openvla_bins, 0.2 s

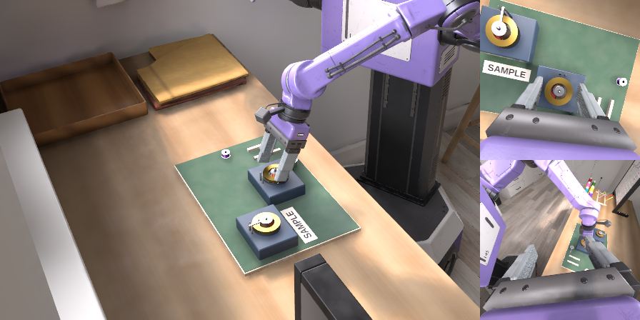R 62 -383 1576, 59 78 -21, -61 26 -75, 94. L 72 14 1509, -29 85 44, -47 -53 71, 66. Camera 1025, -6 -78 -62

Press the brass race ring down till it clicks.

128 128 128 128 128 128 255 128 128 128 128 128 128 179
